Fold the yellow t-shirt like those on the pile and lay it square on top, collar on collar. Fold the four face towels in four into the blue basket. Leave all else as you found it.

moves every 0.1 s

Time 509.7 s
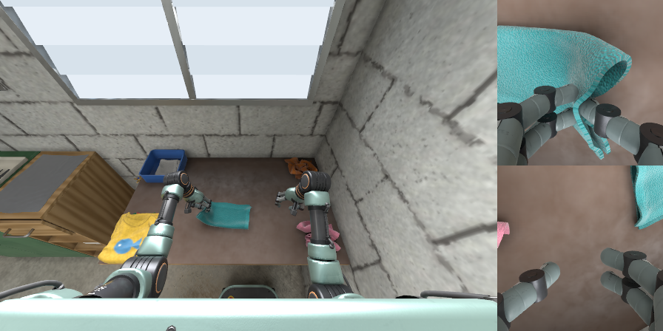C549 R540663333479597514409476533036t500473645i512526647m488526646e550628249 L446686342528596496405529510000t500508641i512490645m488492644e432624265 E500550

L484499506 B493483500
L484499506 B493483500
L485499506 B493484500
L484499505 B494484500
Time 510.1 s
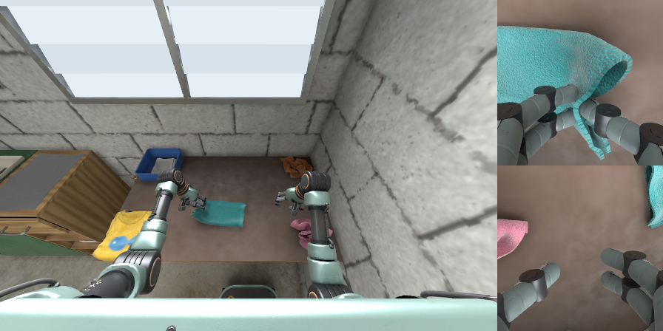C549 R540663333479597514409476533036t500473645i512526647m488526646e550628248 L439686345528596496405529510000t500508641i512490645m488492644e427623268 E500550

L485499505 B494484500
L485499505 B494485500
L486499505 B494485500
L487498504 B494486499
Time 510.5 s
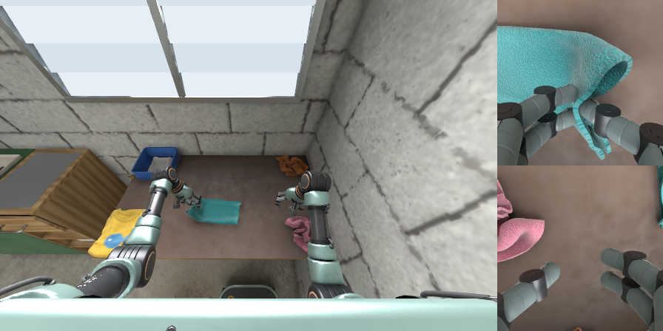C549 R540663333479597514409476533036t500473645i512526647m488526646e550628248 L433686347528596496405529510000t500508641i512490645m488492644e424621270 E500550

L486498504 B495487499
L488499504 B495488500
L488499504 B495488500
L489499504 B495489500
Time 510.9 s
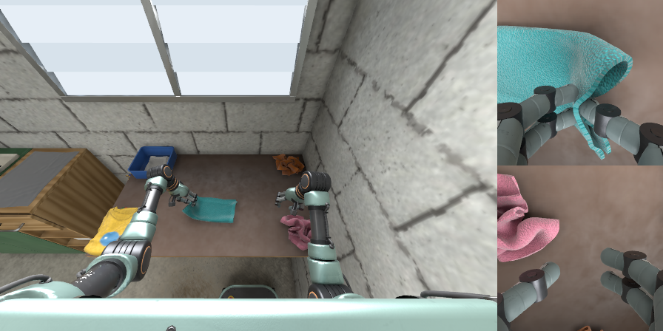C549 R541663333479597514409476533036t500473645i512526647m488526646e550628248 L428686349528596496405529510000t500508641i512490645m488492644e421619273 E500550

L491499502 B496491500
L492499502 B497492500
L493499502 B497492500
L493499502 B498493500
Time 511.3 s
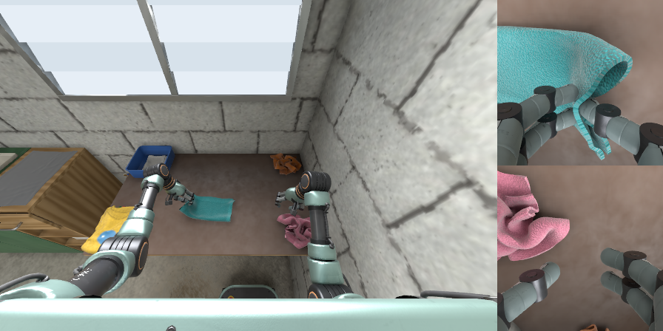C549 R541663333479597514409476533036t500473645i512526647m488526646e550628249 L425686351528596496405529510000t500508641i512490645m488492644e419617275 E500550

L496499501 B498495500
L497499501 B498496500
L497499500
hold
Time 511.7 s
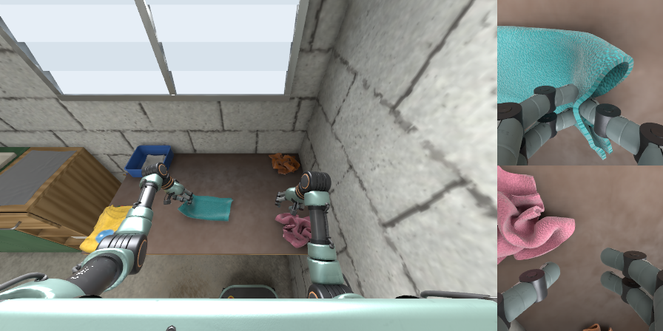C549 R540663333479597514409476533036t500473645i512526647m488526646e550628248 L423686351528596496405529510000t500508641i512490645m488492644e418616276 E500550

hold
hold
hold
hold
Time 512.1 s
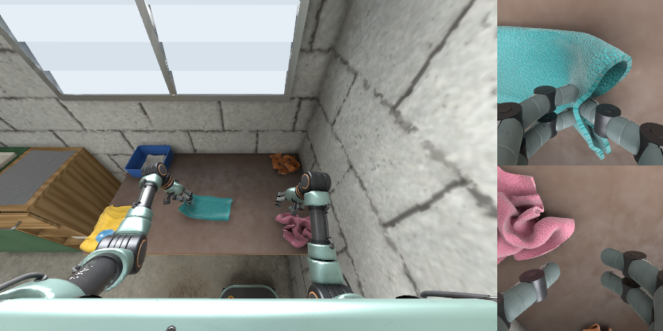C549 R541663333479597514409476533036t500473645i512526647m488526646e551628248 L423686351528596496405529510000t500508641i512490645m488492644e419616276 E500550

hold
hold
hold
hold
L508495499501500504500
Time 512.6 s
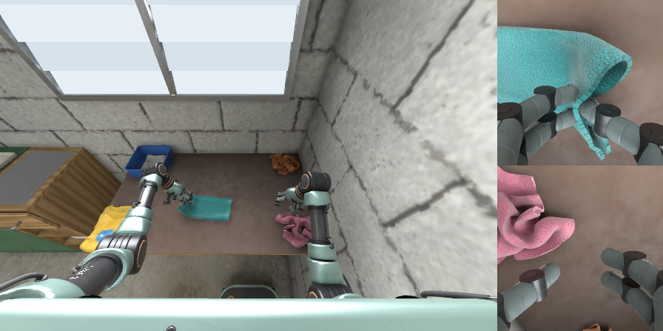C549 R541663333479597514409476533036t500473645i512526647m488526646e550628248 L423686351528596496405529510000t500508641i512490645m488492644e418616276 E500550

L516491498502500508500
L520489497503500510500
L520490496503500510500t500478487
L523494497502500508500
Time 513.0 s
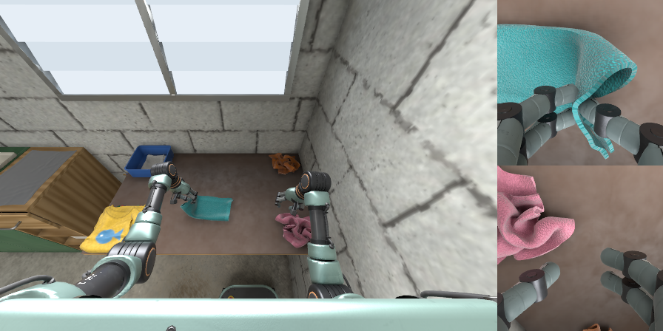C549 R540663333479597514409476533036t500473645i512526647m488526646e550628248 L429683351516599500402516511000t500508642i512491645m488492644e425620272 E500550

L527497497500500506500
L528500497500500505500
L528500497500500505500i500521490
L529500497500500505500
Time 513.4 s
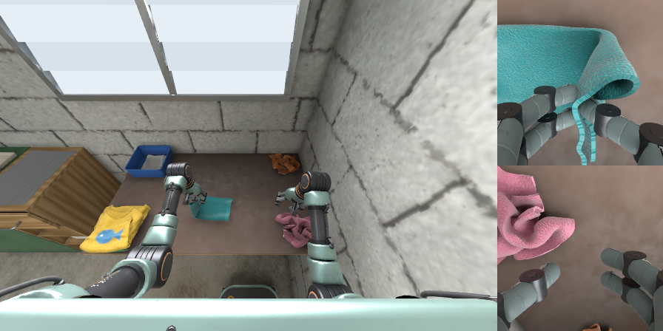C549 R541663333479597514409476533036t500473645i512526647m488526646e550628248 L440682350508600500401508511000t500508642i512491645m488492644e436623270 E500550

L529500497500500505500
L526503496499500503500t500477487
L523505497497500500500m500518491
L520506498497500498500
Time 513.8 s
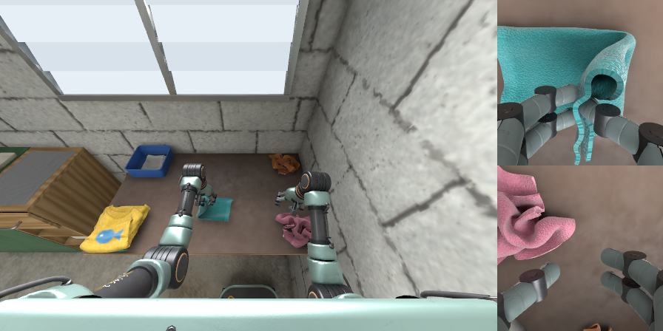C549 R540663333479597514409476533036t500473645i512526647m488526646e550628249 L451684349504600498401504511000t500508642i512491645m488492644e446622270 E500550

L520506498497500498500t500477486i500521489m500519491
L521506497497500498500
L520506497497500498500i500522489
L517507497497500498500
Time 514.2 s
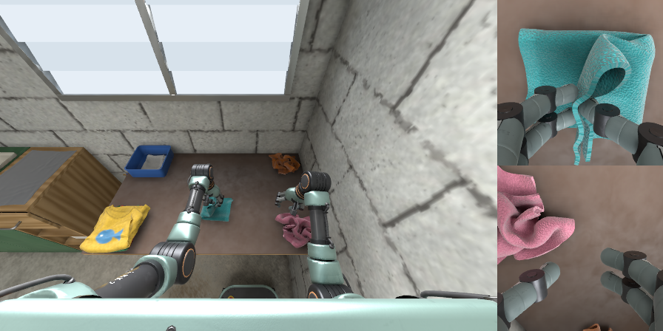C549 R540663333479597514409476533036t500473645i512526647m488526646e550628248 L459687348507600494401507510000t500508642i512491645m488492645e451621272 E500550

L513508498498500498500
L510509498498500497500
L509509498498500497500
L506505499
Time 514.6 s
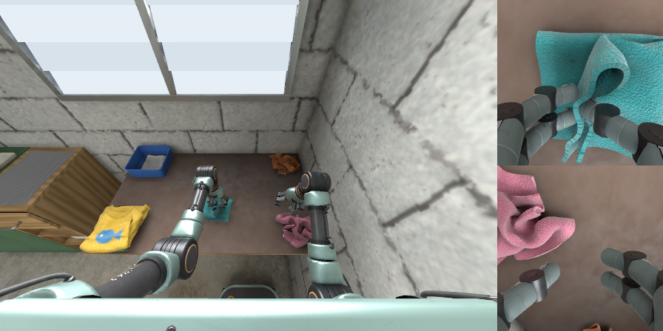C549 R540663333479597514409476533036t500473645i512526647m488526646e550628248 L464691348510599490401511510000t500508642i512491646m488492645e452619275 E500550

hold
hold
hold
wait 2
L501502499
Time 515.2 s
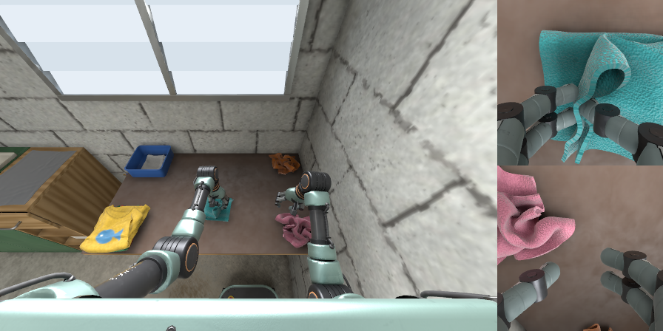C549 R540663333479597514409476533036t500473645i512526647m488526646e550628248 L465691348511599490401512510000t500508642i512491646m488492645e452619275 E500550

L503506498
L504508498500501500500
L504507498
L503503499
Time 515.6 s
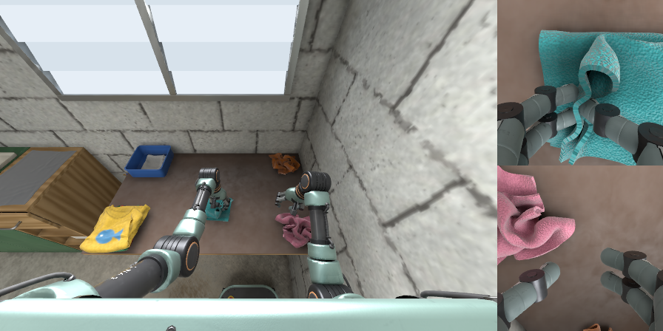C549 R540663333479597514409476533036t500473645i512526647m488526646e550628248 L466694347510599490401511511000t500508642i512491646m488492645e452619276 E500550

hold
hold
hold
L502499498499500500500t500480488i500519490m500517492
L503499498498500500500t500493496i500507496m500505497
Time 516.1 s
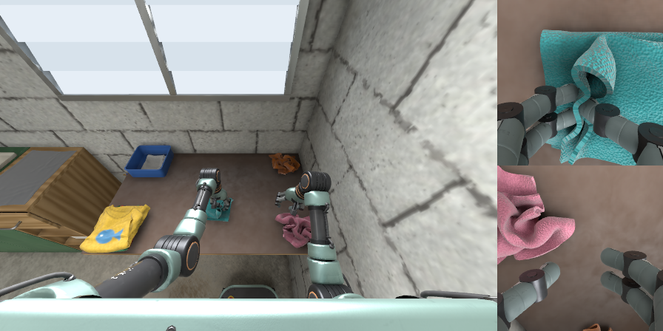C549 R540663333479597514409476533036t500473645i512526647m488526646e550628248 L467695347510599489401511511000t500508642i512491646m488492645e453619276 E500550

L504499499497500500500t500508502i500494500m500492501
L504499499497500500500t500514503i500489501m500487502
L504499500497500500500t500516504i500487502m500487502
L504499499t500514503i500491501m500491501
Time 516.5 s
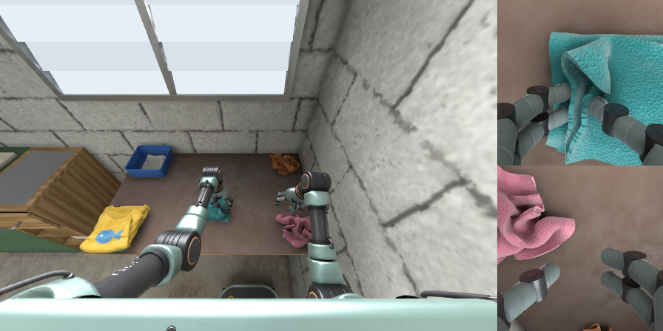C549 R540663333479597514409476533036t500473645i512526647m488526646e550628248 L469695347510598485401512510023t500520645i512480647m488480647e454616280 E500550

L503499499498500500500t500510501i500496500m500497500
L503499498498500500500t500507501
Lt500504500i500501500m500501500
Lt500496499i500502500m500502500
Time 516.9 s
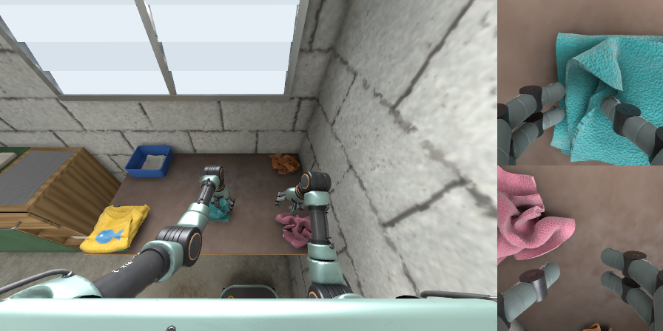C549 R540663333479597514409476533036t500473645i512526647m488526646e550628248 L470695347510598483401512510032t500528646i512478646m488478646e454615281 E500550

L500499499t500487496i500507498m500507498
Lt500481494i500511496m500511496
Lt500499500i500501500m500501500
Lt500499500i500503500m500503500
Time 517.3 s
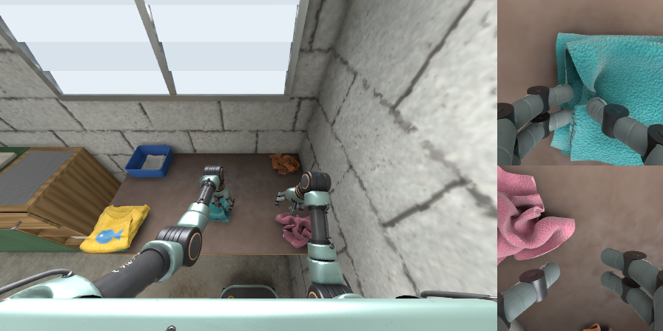C549 R540663333479597514409476533036t500473645i512526647m488526646e550628248 L470695347510598483401512510010t500514642i512486644m488486644e454615281 E500550

Lt500499500i500504500m500504500
Lt500497500i500504500m500504500
Lt500499500i500501500m500501500
Lt500502502i500499501m500499501
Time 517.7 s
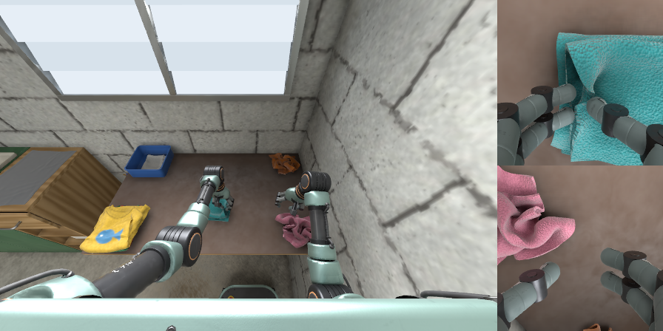C549 R540663333479597514409476533036t500473645i512526647m488526646e550628248 L470695347510598483401512510009t500515643i512488645m488488645e454615281 E500550

hold
Lt500502501i500499501
hold
hold
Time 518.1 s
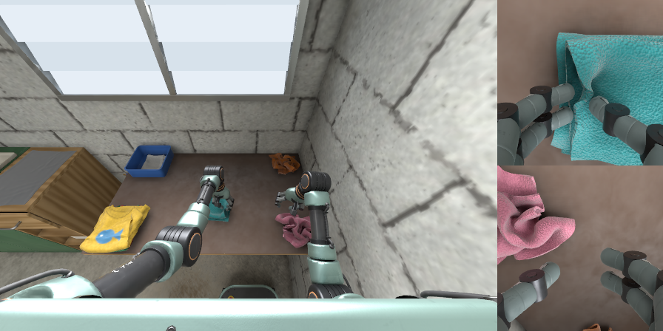C549 R540663333479597514409476533036t500473645i512526647m488526646e550628248 L470695347510598483401512510013t500517644i512487646m488487646e454615281 E500550

Lt500501501
Lm500499501
Lt500501501
hold
Lm500501500
L499495499t500501500i500499501m500499500
L499488499500500498500t500504500i500495501m500496500
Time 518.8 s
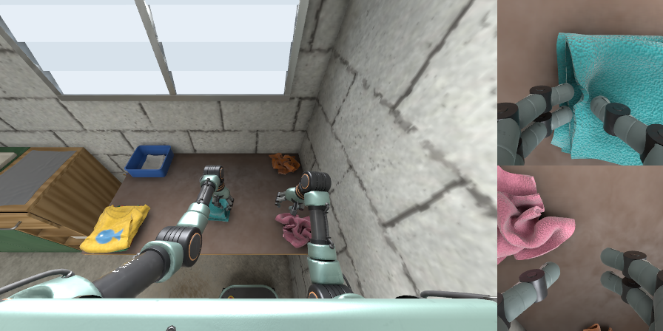C549 R540663333479597514409476533036t500473645i512526647m488526646e550628248 L470694347510598483401512510015t500518645i512486646m488486647e454615281 E500550

L499483499t500507500i500490500m500491500
L498481499500499497500t500507500i500489500m500490500
L499485499t500505500i500492500
L499492500
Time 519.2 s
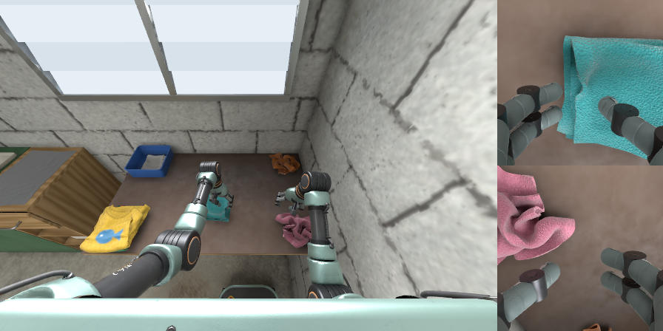C549 R540663333479597514409476533036t500473645i512526647m488526646e550628248 L469687347514598483402516509032t500525645i512476647m488476647e453617279 E500550

hold
hold
hold
L488493499504500499500t500503500i500497500m500497500
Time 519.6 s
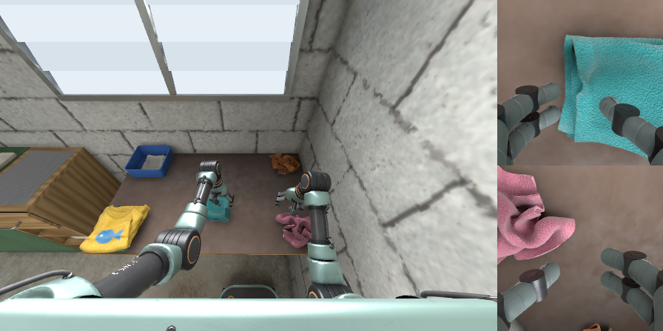C549 R540663333479597514409476533036t500473645i512526647m488526646e550628248 L469687347514598483402516509034t500526645i512475647m488475647e453617279 E500550

L476486499507500498500
L469484499509500498500
L468485500509499497500
L468492500506499495500
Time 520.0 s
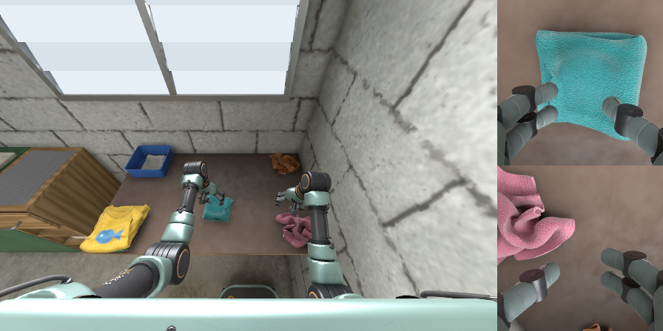C549 R540663333479597514409475533036t500473645i512526647m488526646e550628249 L457681348518598495402518510039t500529645i512472647m488472647e446622272 E500550

L467498501503498494500
L467502502501497493500
L468502501500497493500
L480500500
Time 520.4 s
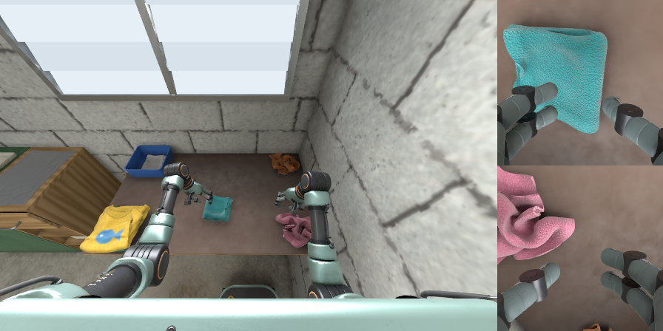C549 R541663333479597514409476533036t500473645i512526647m488526646e550628248 L444682349527596497404527507039t500529645i512472647m488472647e433622271 E500550

L492500499
L500499499501500500500
hold
hold
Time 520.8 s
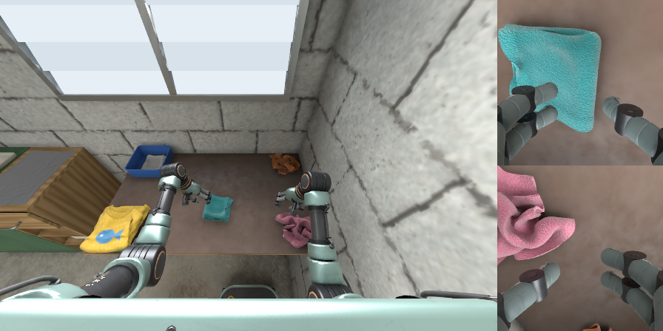C549 R540663333479597514409476533036t500473645i512526647m488526646e550628248 L443682349528596498404528507039t500529645i512472647m488472647e430622271 E500550

hold
hold
L503509499
L505518499500499500500
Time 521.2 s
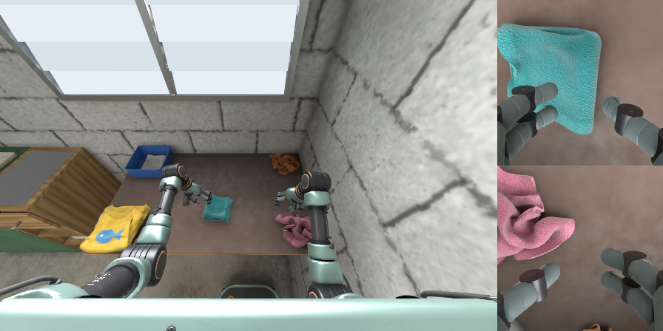C549 R541663333479597514409476533036t500473645i512526647m488526646e551628248 L444685349528596498404528507039t500529645i512472647m488472647e431622271 E500550

L507523499
L506522500500498500500
L504518500
L501515499
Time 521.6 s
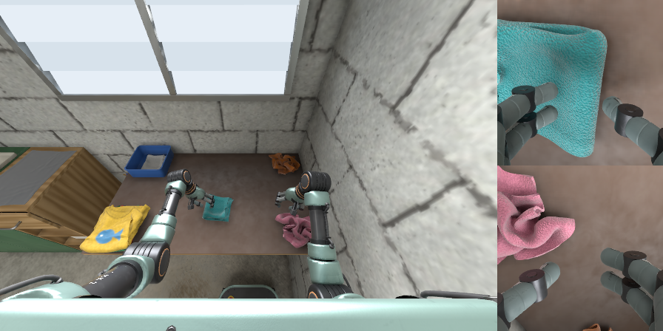C549 R540663333479597514409476533036t500473645i512526647m488526646e550628248 L446693349528596498404528505039t500529645i512472647m488472647e433621272 E500550

L500513499
L500511499
L500506499
hold
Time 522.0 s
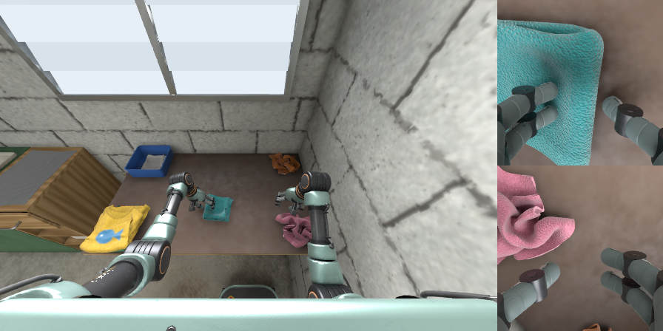C549 R541663333479597514409476533036t500473645i512526647m488526646e550628248 L446697349528596498404528505039t500529645i512472647m488472647e433621273 E500550

hold
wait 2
L501500499
L501501499
L501501499
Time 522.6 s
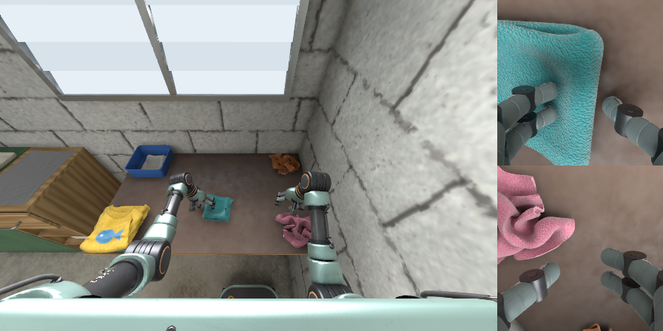C549 R540663333479597514409476533036t500473645i512526647m488526646e550628249 L446698349528596498404528505039t500529645i512473647m488472647e433621274 E500550

L501502499
Lt500501500i500499500
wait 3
Lt500502501
hold
hold
L502502499t500499501i500501500m500501500
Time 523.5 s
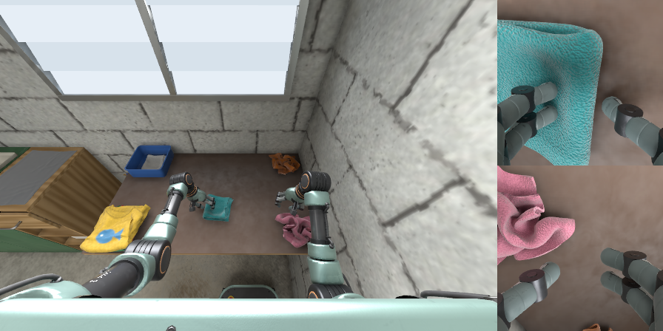C549 R540663334479597514409476533036t500473645i512526647m488526646e550628249 L446698350527596498404527505039t500528645i512472647m488472647e433621274 E500550

L503501499500501498500t500495499i500505499m500505499
L503501499500501496500t500489497i500509498m500510498
L503501499500500496500t500480494i500515496m500516496
L502500499500500497500t500481494i500515496m500515496
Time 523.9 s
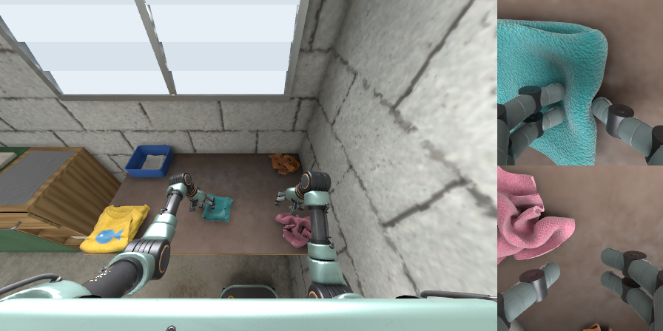C549 R541663333479597514409476533036t500473645i512526647m488526646e550628248 L447698349531595498405531505017t500515642i512481644m488481645e433620274 E500550

L502500498500500497500t500483493i500516495m500516495
L502500498500500496500t500490497i500511497m500512497
L501501498500500497500t500497500i500506499m500507499
L502501499500500497500t500499501i500504500m500504500
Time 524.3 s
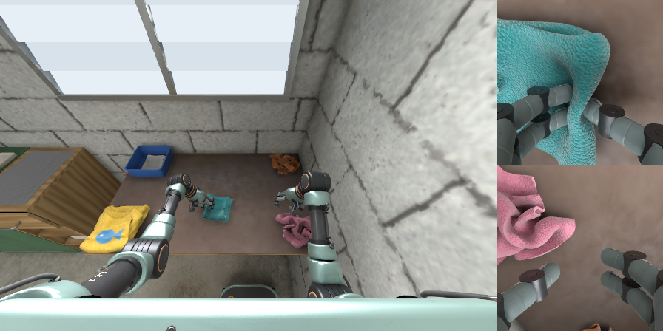C549 R541663333479597514409476533036t500473645i512526647m488526646e550628249 L448699350536593498407536505007t500511641i512486644m488486645e432620275 E500550

L502501499500500497500t500501502i500503501m500503500
L503501498500500497500t500499501i500504500m500504499
L504501498500500497500i500503500
L505501498500500497500t500492498i500507498m500508498
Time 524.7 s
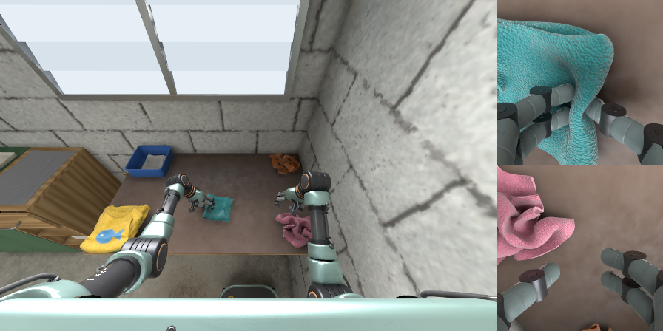C549 R541663333479597514409476533036t500473645i512526647m488526646e551628249 L448699349539592498408539505008t500512643i512487645m488487645e431620275 E500550

L505500499499500496500
Lt500486494i500511496m500512496
Lt500485493i500512495m500513495
L503501498t500480490i500517493m500517493
hold
Lt500477487i500520491m500520491
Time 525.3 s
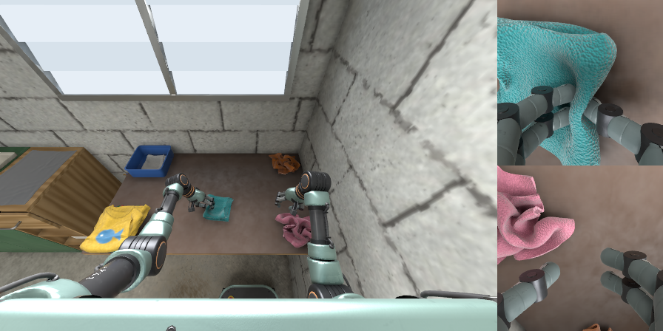C549 R541663333479597514409476533036t500473645i512526647m488526646e550628249 L449698350542591497409542505004t500509642i512489645m488489645e431619276 E500550

L503502498t500476486i500521490m500521490
Lm500522490
L503501498
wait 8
L502494499500500501500
L503488499500500503500
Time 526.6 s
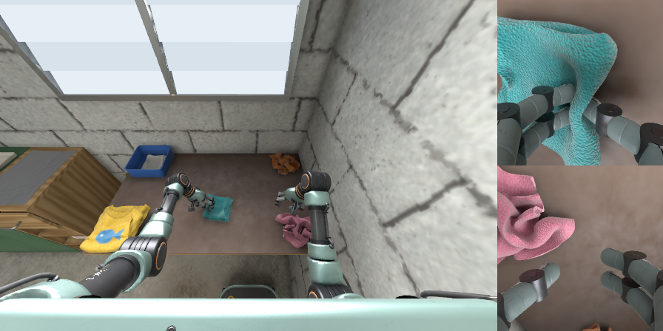C549 R541663333479597514409476533036t500473645i512526647m488526646e550628248 L449697350541591497409541505003t500509642i512489645m488489645e431619276 E500550

L503485500501500504500i500521490
L503483501501500504500
L502482501501500504500
L501482501500500504500
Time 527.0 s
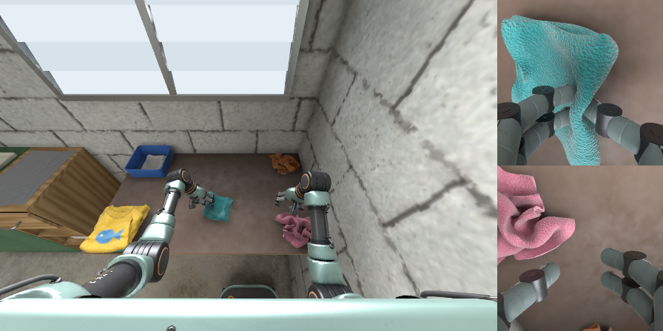C549 R540663333479597514409476533036t500473645i512526647m488526646e550628248 L450691350536593498407536505003t500509643i512489645m488489645e432621273 E500550

L502478504500500504500
L503472509500500504500
L504468511500500505500
L504468511500499505500
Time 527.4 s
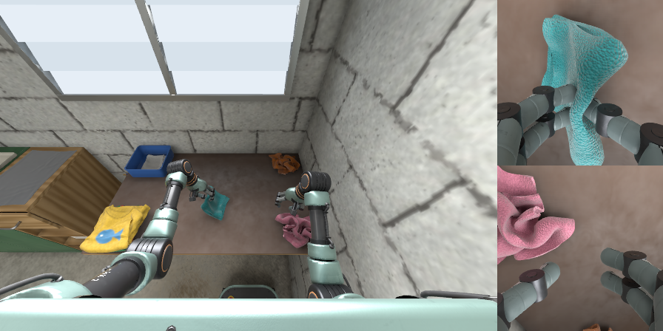C549 R541663333479597514409476533036t500473645i512526647m488526646e550628248 L451680354529596498405530505003t500510643i512490645m488489645e435620274 E500550

L504469510500499505500
L503468512501499504500
L498469518501499503500t500475485
L492469525502499501500
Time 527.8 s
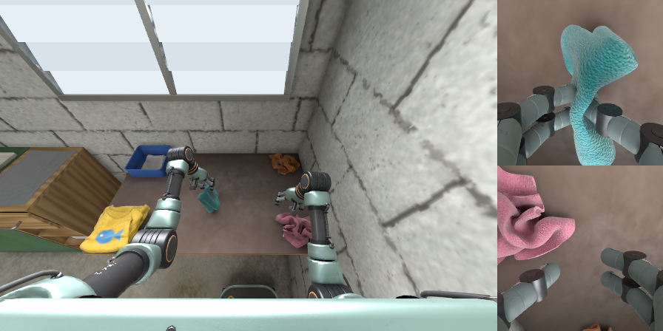C549 R540663333479597514409476533036t500473645i512526647m488526646e550628249 L450666362525597501403525503003t500510643i512490645m488489645e436616282 E500550

L489470529502499500500
L488469530502499500500
L489469529502499500500
L490468530503499500500
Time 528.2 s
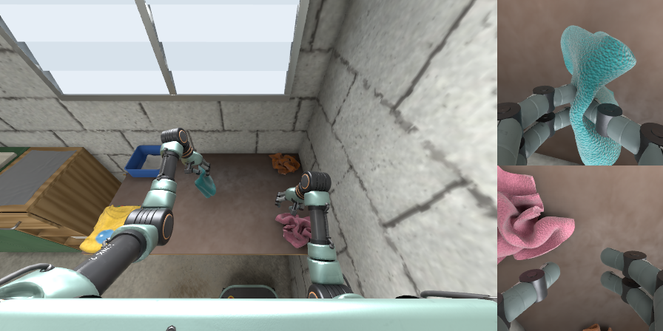C549 R541663333479597514409476533036t500473645i512526647m488526646e550628248 L446655373525597503403525503003t500510643i512490645m488489645e435609291 E500550

L490469530503498500500
L490472527503498501500
L493481517
hold
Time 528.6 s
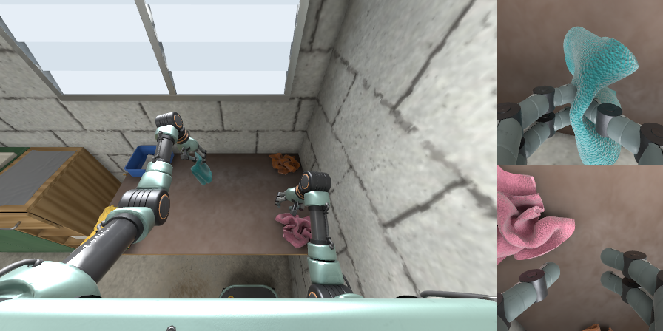C549 R541663333479597514409476533036t500473645i512526647m488526646e550628248 L442646383524597506403524502003t500510643i512490645m488489645e433599300 E500550

L500498499501500500500
hold
hold
hold
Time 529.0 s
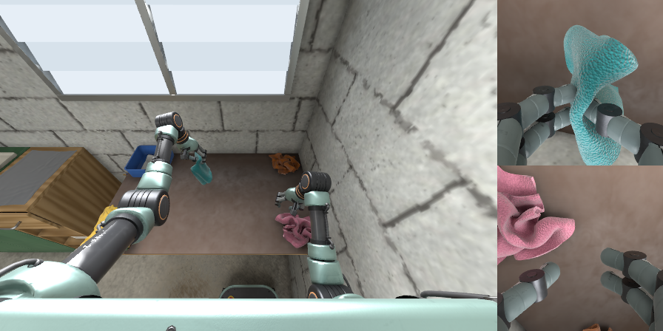C549 R541663333479597514409476533036t500473645i512526647m488526646e550628248 L442645383524597507403524502003t500510643i512490645m488489645e433599300 E500550

hold
L501499499
L502499499
hold
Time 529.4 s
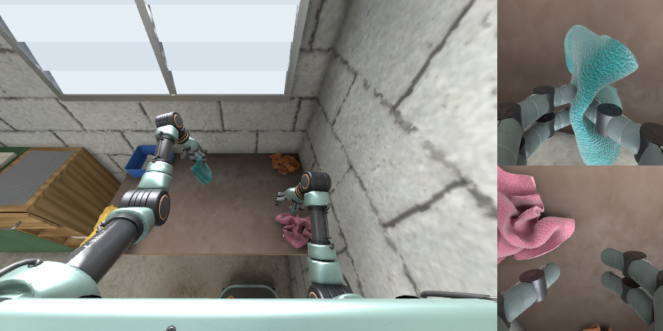C549 R541663333479597514409476533036t500473645i512526647m488526646e550628248 L443646383524597507403524502003t500510643i512490645m488489645e433599300 E500550

hold
hold
hold
hold
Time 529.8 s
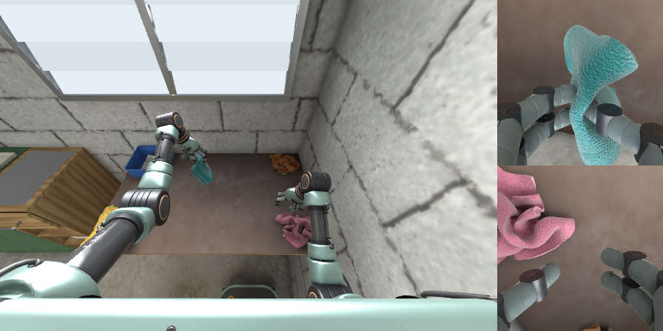C549 R541663333479597514409476533036t500473645i512526647m488526646e550628248 L443646383524597507403524502003t500510643i512490645m488489645e433599300 E500550

hold
hold
hold
hold
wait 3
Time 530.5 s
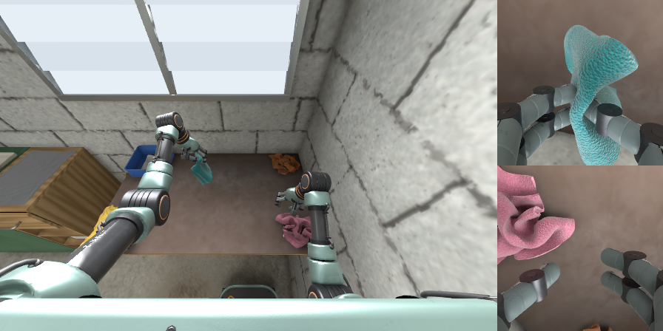C549 R541663333479597514409476533036t500473645i512526647m488526646e550628248 L443646383524597507403524502003t500510643i512490645m488489645e433599300 E500550

B502503500
B508511500
B516522500
B524533500
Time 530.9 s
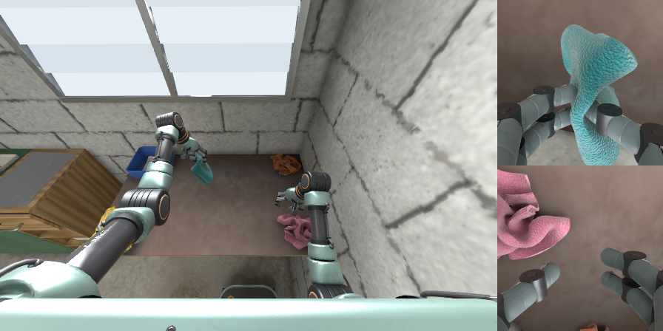C549 R539663334478597514409475533036t500473645i512526647m488526646e548629250 L442645384524597508403524502003t500510643i512490645m488489645e430599302 E500550

L494502502499500499500 B530541500
L494502501 B534547500
B537551500
L501498497 B539555501
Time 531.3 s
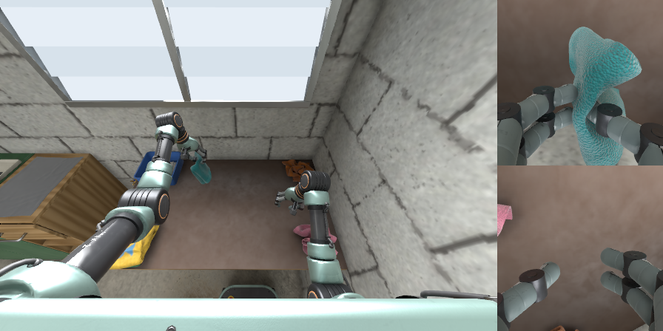C549 R540663333479597514409476533036t500473645i512526647m488526646e550628248 L443646383525597507403525502003t500510643i512490645m488489645e433598300 E500550

B539554500
B537552500
B535548500
B529541501
